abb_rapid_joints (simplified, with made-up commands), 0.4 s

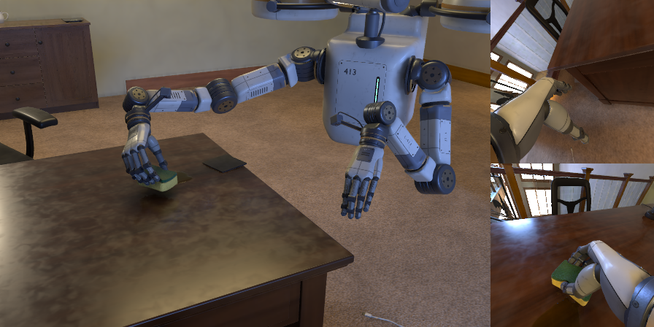R joints 61 45 -17 36 86 -80 -28, 562 -361 786, -1 55 -83, 98 18 11, 43, tips 16 16 125, 21 74 126, 4 73 126, -13 70 122, -28 69 109. L joints 20 14 -31 135 3 -113 34, 384 86 737, 0 0 -100, -100 0 0, 96, tips 15 12 123, 21 -106 124, 4 -106 125, -13 -107 122, -28 -104 102. Torso joints 384. Camera 1427 349 1286, -81 -44 -40, -47 88 0
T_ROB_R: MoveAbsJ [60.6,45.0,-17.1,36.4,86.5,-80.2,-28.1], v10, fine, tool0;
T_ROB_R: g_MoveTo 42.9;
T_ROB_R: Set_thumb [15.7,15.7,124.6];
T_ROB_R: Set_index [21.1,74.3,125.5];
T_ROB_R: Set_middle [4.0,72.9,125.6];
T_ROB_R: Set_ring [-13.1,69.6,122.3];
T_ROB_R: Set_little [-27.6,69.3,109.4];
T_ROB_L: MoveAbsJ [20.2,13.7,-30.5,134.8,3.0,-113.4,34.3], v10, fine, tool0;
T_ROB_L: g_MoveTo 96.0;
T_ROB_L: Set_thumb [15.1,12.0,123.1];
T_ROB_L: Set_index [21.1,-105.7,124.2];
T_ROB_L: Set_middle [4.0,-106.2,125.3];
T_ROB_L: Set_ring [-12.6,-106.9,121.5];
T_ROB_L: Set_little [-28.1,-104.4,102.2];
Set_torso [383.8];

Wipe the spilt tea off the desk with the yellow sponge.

T_ROB_R: MoveAbsJ [55.9,45.1,-15.4,37.2,87.7,-78.3,-30.4], v80, fine, tool0;
T_ROB_R: g_MoveTo 27.9;
T_ROB_R: Set_thumb [15.6,21.3,123.9];
T_ROB_R: Set_index [21.1,72.8,125.3];
T_ROB_R: Set_middle [4.0,71.4,125.3];
T_ROB_R: Set_ring [-12.7,68.0,121.2];
T_ROB_R: Set_little [-27.4,69.9,109.4];
